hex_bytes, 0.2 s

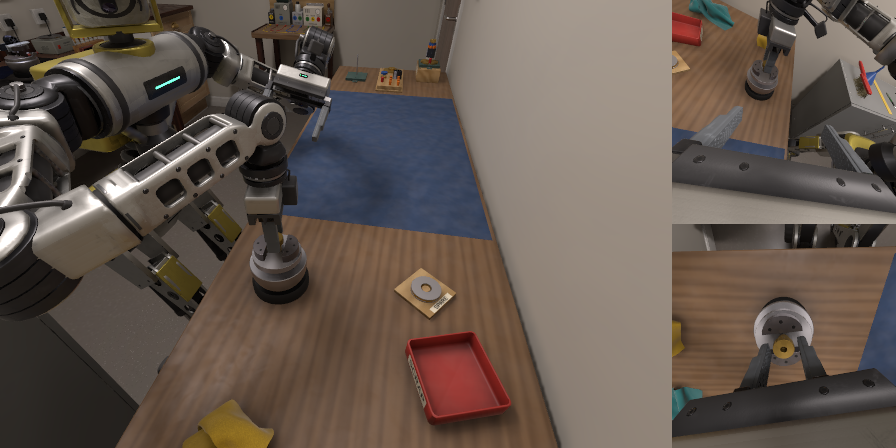R -100 379 406, 1 100 0, -4 0 100, 37. L -95 283 637, -28 56 -78, -96 -20 21, 110. Base. Camera 502, 1 65 76, 100 -1 0

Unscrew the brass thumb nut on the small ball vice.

7FB8057FA802818D95A8C800800800800800800000800800800
